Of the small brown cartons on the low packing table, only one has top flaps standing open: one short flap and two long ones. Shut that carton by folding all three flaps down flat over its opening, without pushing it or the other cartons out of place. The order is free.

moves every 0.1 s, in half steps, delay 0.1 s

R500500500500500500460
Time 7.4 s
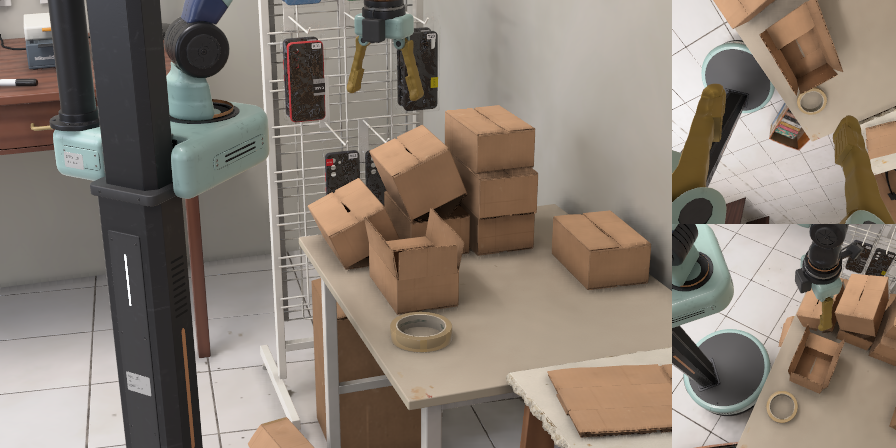C522 R517620694500600500586500449100e472544677

R503510492498506499460
R512526479494516498460
R519540466490524497460
R524552460486528495460
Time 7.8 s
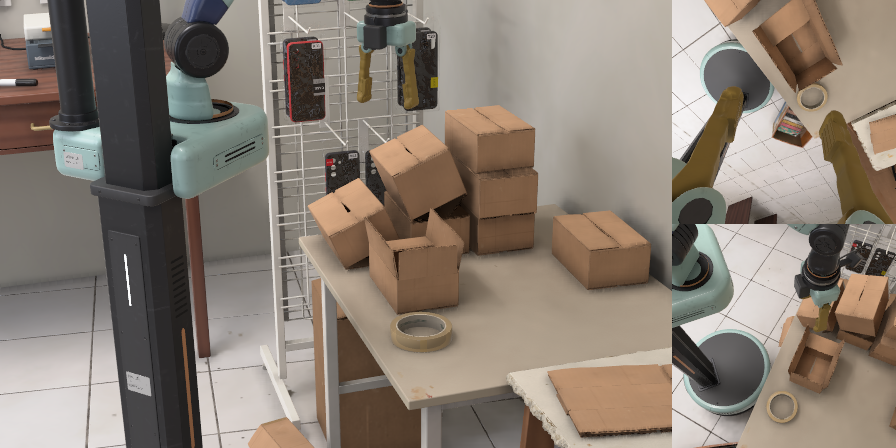C522 R518624691501600497582498443063e473545677

R525560458485532493460
R524564456485534493460
R524566456485534493460
R524570456485532493500
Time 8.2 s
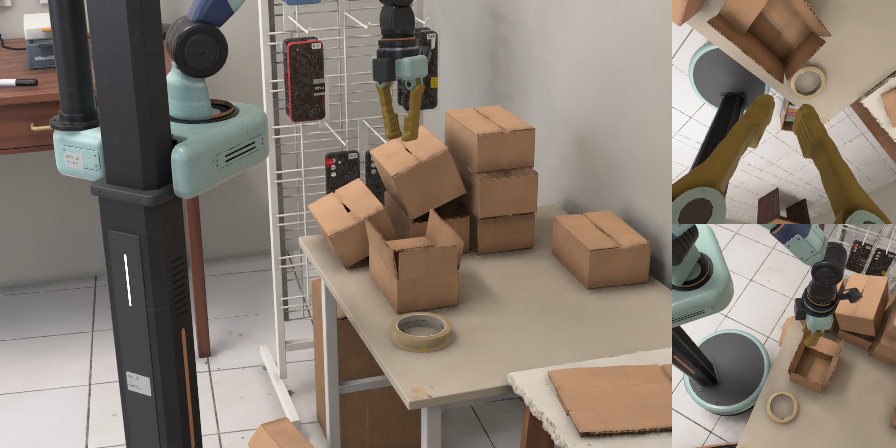C522 R524637682502599486566488426014e480550677

R524574456485532493500
R524576456485532493500
R524580456485534493500
R524584456485534493500
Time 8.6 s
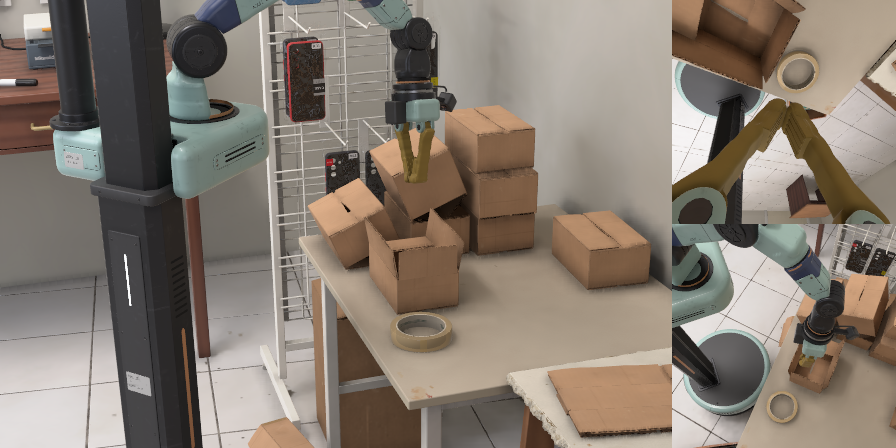C522 R528651673501597476549479415000e489561678

R522578462485530493500
R519566469488522493500
R512542479494514495500
R505518491
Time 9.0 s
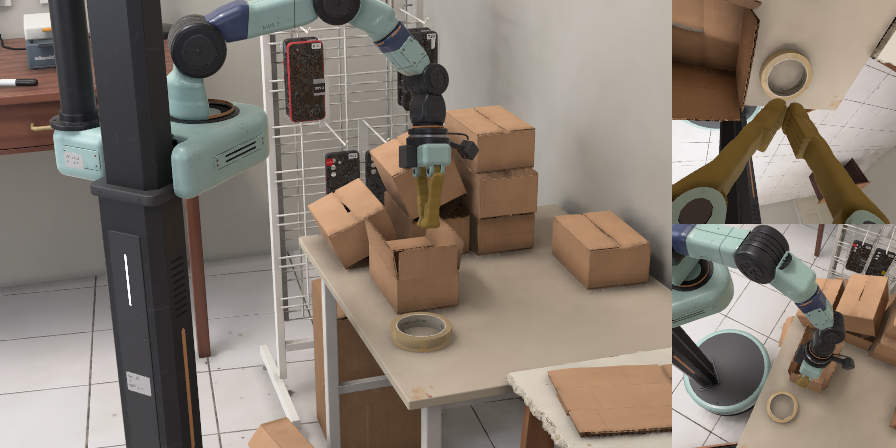C522 R533669665498594466527468409000e497577677

R501502498500502497500
R502500501
hold
hold
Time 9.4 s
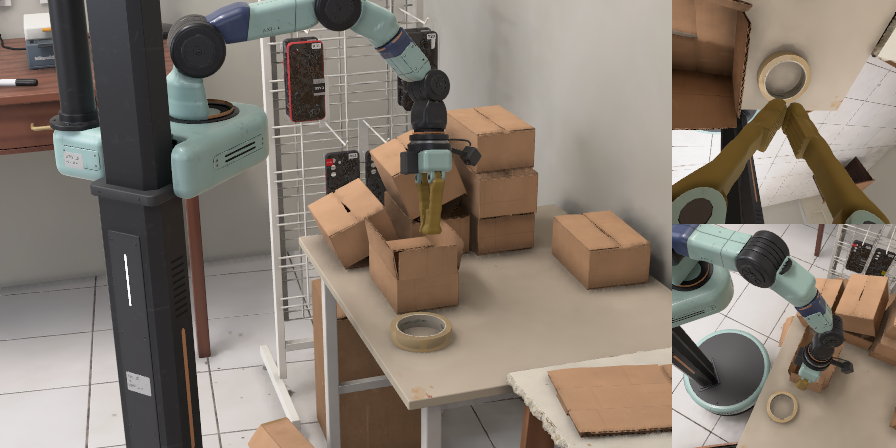C522 R533670664499594466525467409000e498579677

R508524503
R523560510
R521564522500498497500
R504540534499498494500
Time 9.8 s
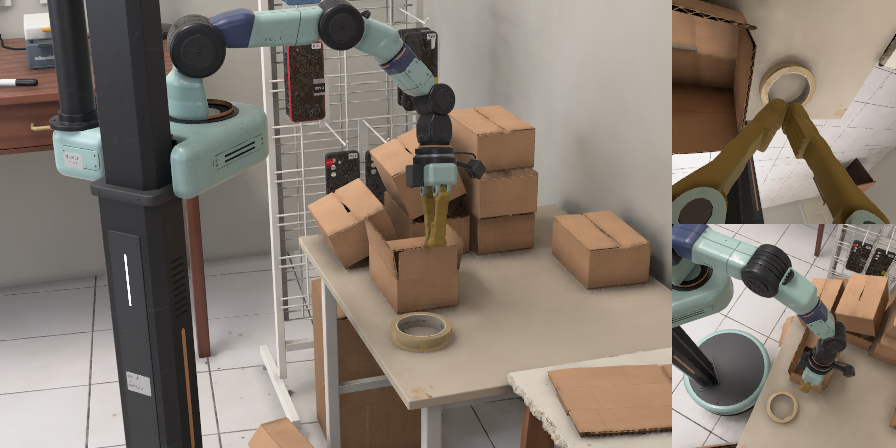C522 R536678665499594466525467409000e499586678

R494522541504498495500
R490522543509500495500
R492526539515500497500
R494530531518500499500
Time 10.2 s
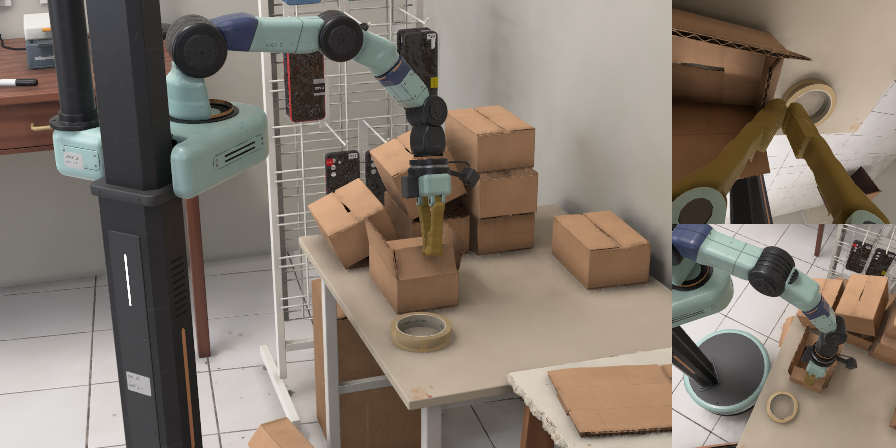C522 R535683674502595469525470408000e498592682

R496532522521500499500
R496532515520500500500
R498526509517498501500
R499520504
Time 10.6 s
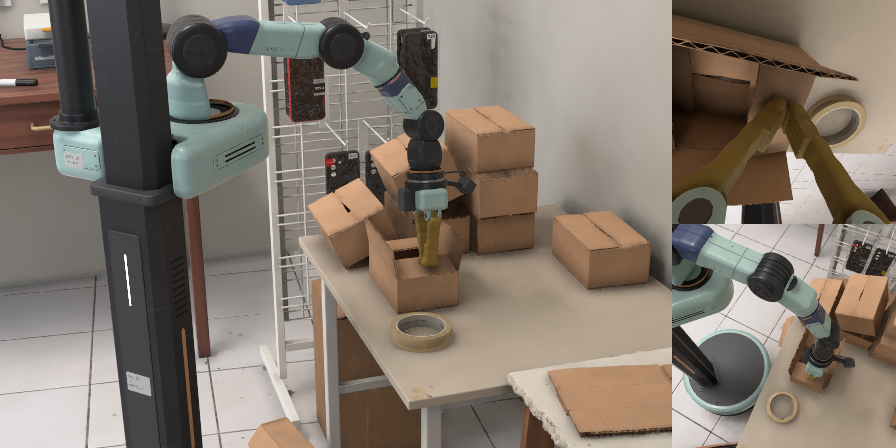C522 R534689678502598481525481405000e498595680

R510496510514500498500
R526466522528500497500
R517448524527500491500
R493450515516500482500
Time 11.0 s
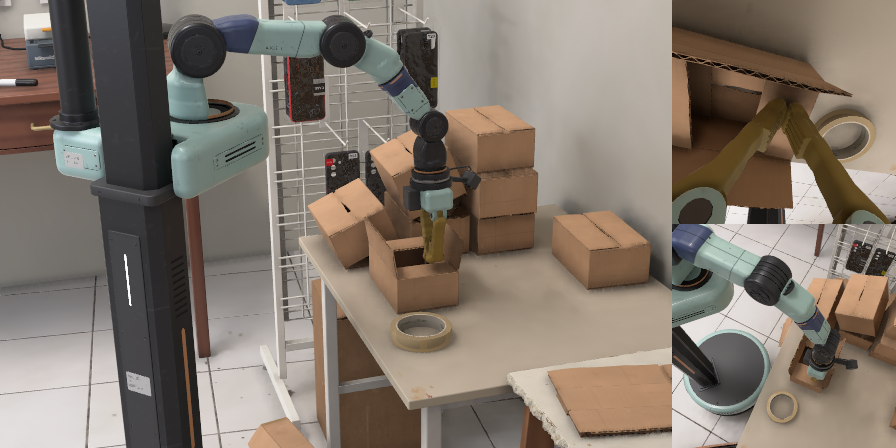C522 R537687682504600497525496403000e499593677

R471456508506500479500
R461460508506500476500
R447464509507498472500
R435468512507500468500
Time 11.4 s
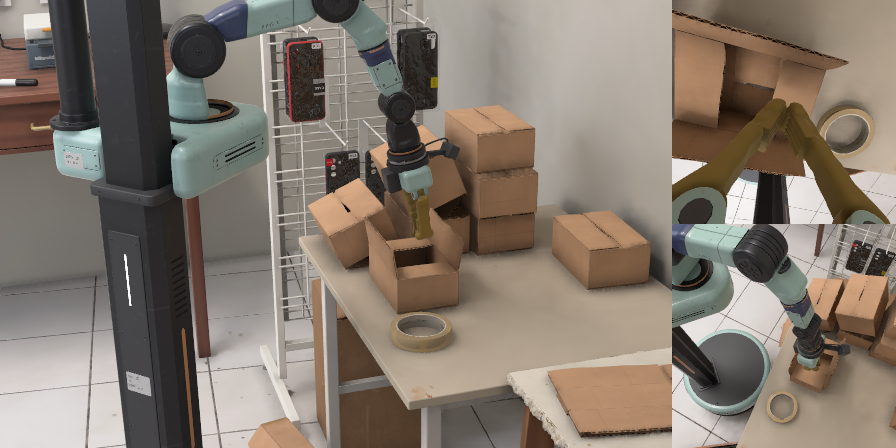C522 R531677684521598504525499403000e497576677

R433474514503502467500
R439482513499504466500
R449494511496508466500
R456506511494510465500
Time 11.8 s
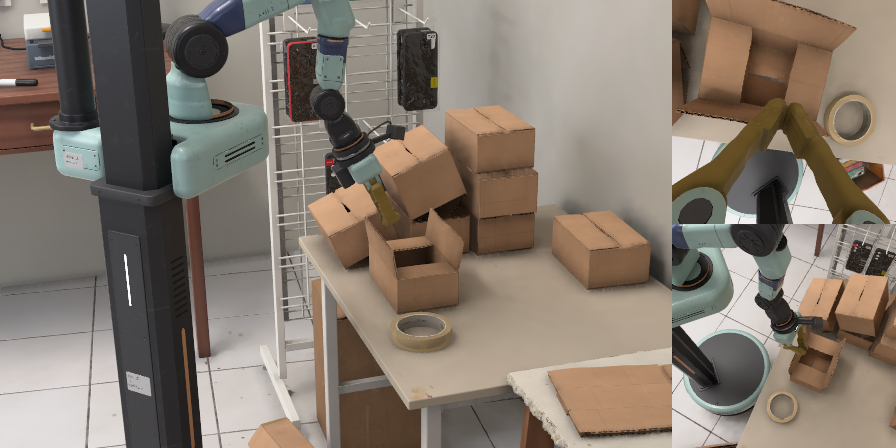C522 R517672686546589505522494403000e492568682

R463524515496510466500
R475536516497508468500
R500528513500504480500
R525518510
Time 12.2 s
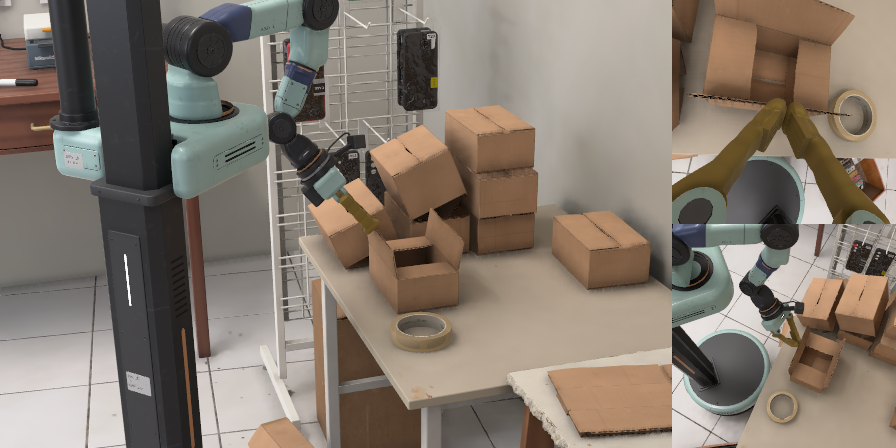C522 R511676689564577499514487402000e488584701

R543516510
R547522511503496502500
R546528513506494505500
R538532509508492503500
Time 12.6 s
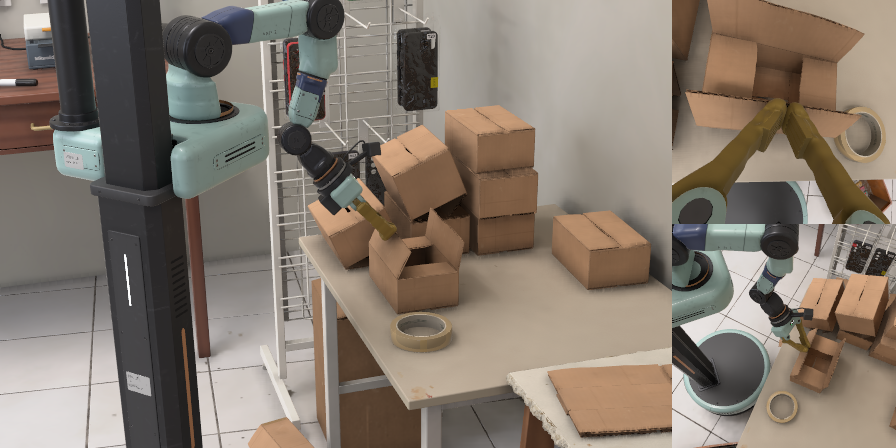C522 R520681692566575501514489402000e490587698

R526532505508492503500
R516532505508492503500
R508528503506496502500
R504512501504498501500
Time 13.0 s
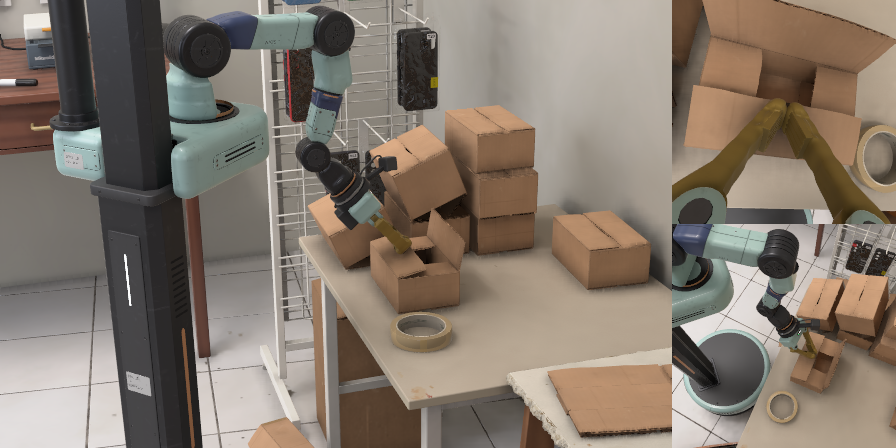C522 R525688693564576509519495402000e494592692

R510470500504496501500
R523434503504496501500
R545428507504496501500
R564440512504496498500
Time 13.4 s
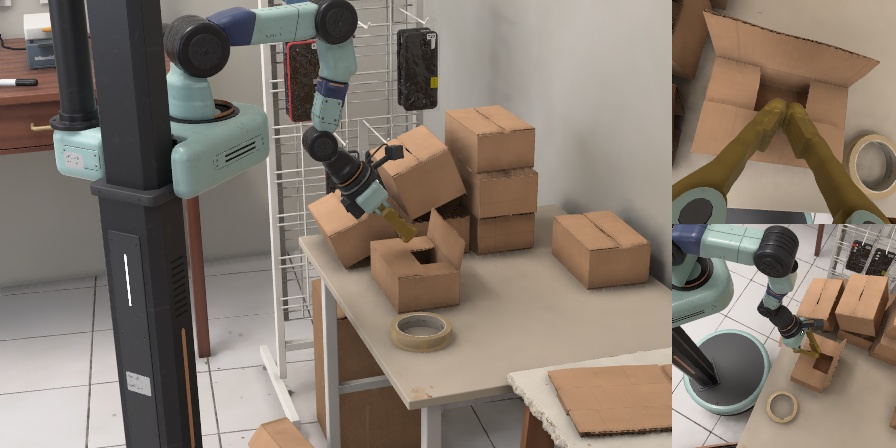C522 R528680693563576512522498402000e495586689

R579456516504494498500
R581474517506494499500
R571508512505496496500
R551536507
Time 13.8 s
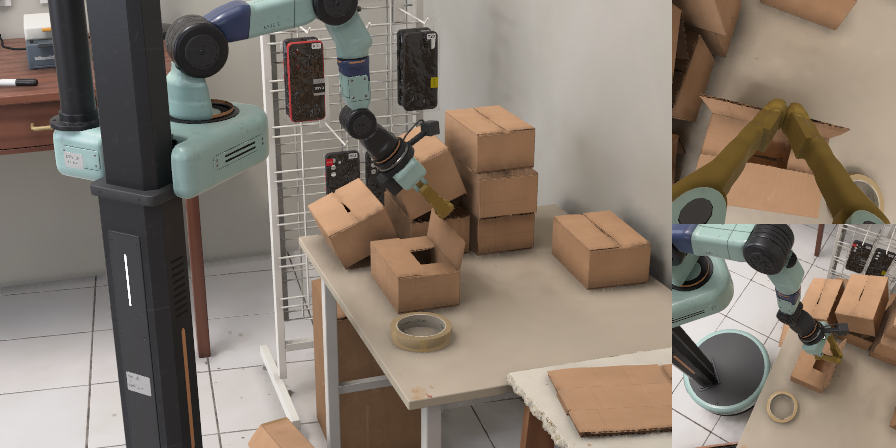C522 R545673697563575518525501403000e496578683

R512536501502500501500
R474522495501500506500
R455516490498500509500
R451520488496500512500
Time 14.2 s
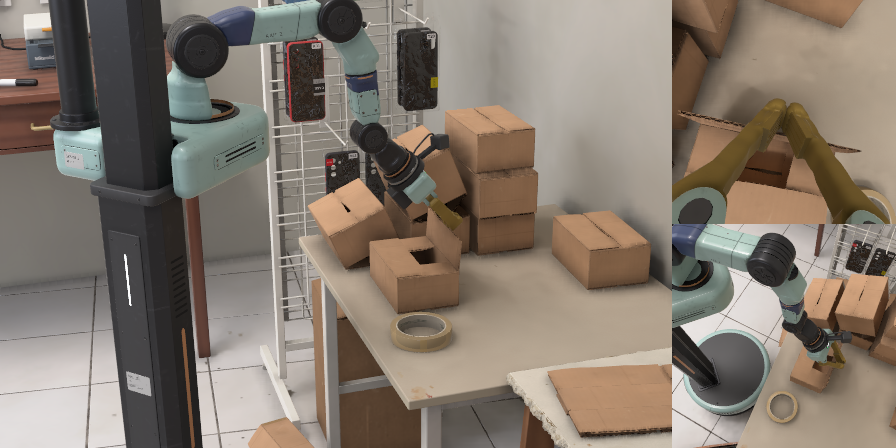C522 R545679697562576518526502403000e497585682

R459528488495500516500
R466534491495500516500
R476536494496500515500
R485534496496500515500
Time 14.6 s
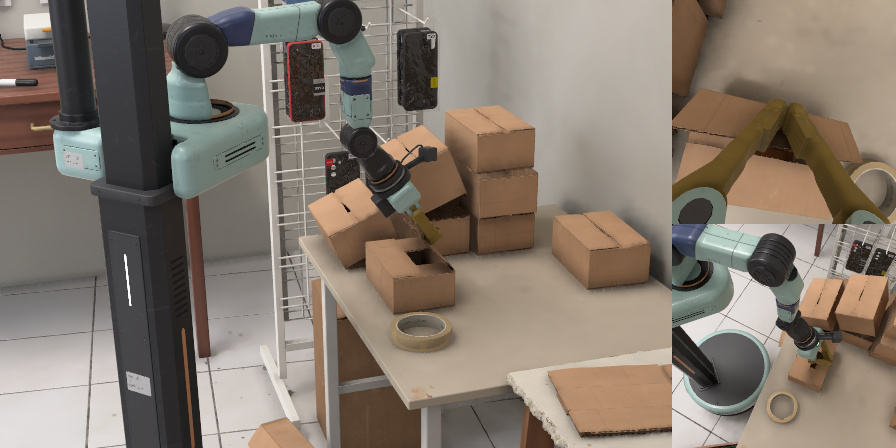C522 R537685694554583516526501403000e497585683

R491528498497500510500
R496514499498500509500
R497474500497500510500
R494436495496500515540
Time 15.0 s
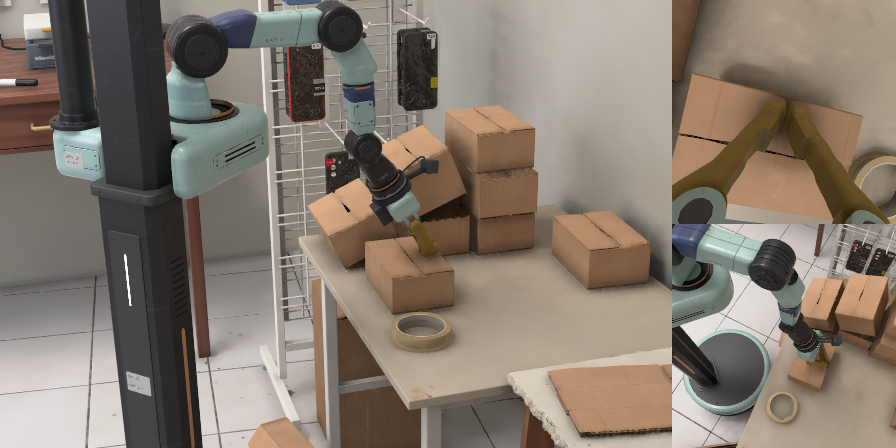C522 R535690694548587514526502403000e497588683

R481416482494500518540
R468418470494500518540
R463434466492500517540
R469454468492500517540
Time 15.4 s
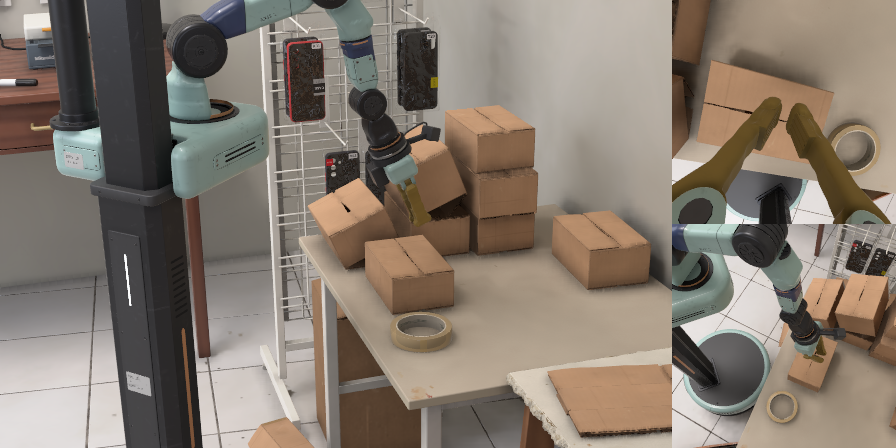C522 R530672690536593510526500403019e494571680

R482476481496500512540
R493492492499500504540
R500500497500500500538
hold
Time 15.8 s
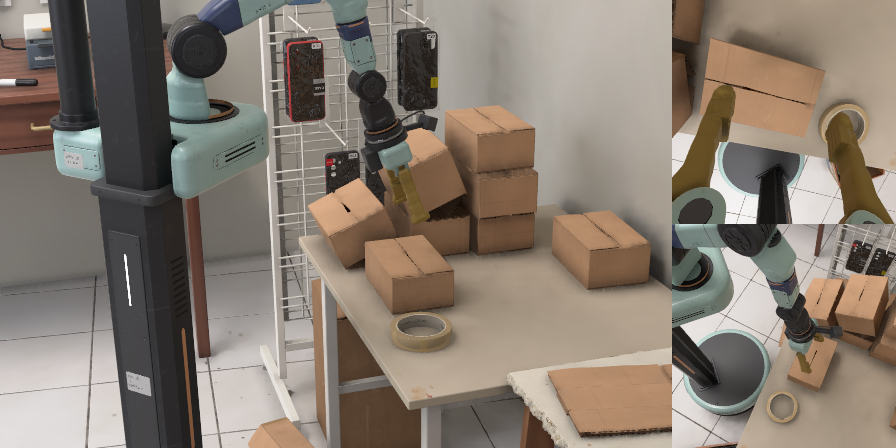C522 R527668686530595507526499403086e491564678

hold
hold
hold
hold
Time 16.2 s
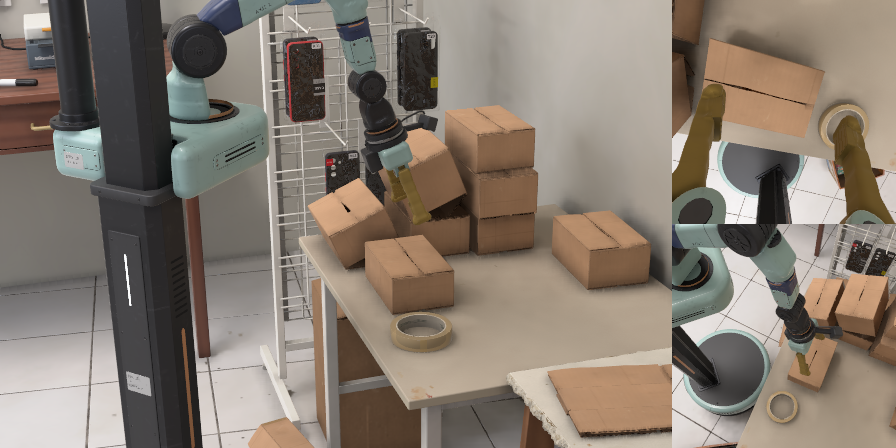C522 R527668686530595507526499403100e492564678

hold
hold
hold
hold
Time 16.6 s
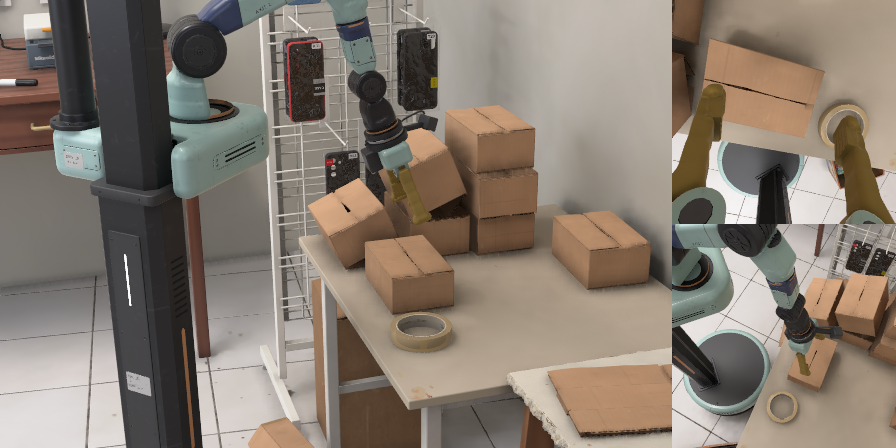C522 R527668686530595507526499403100e492564678

done
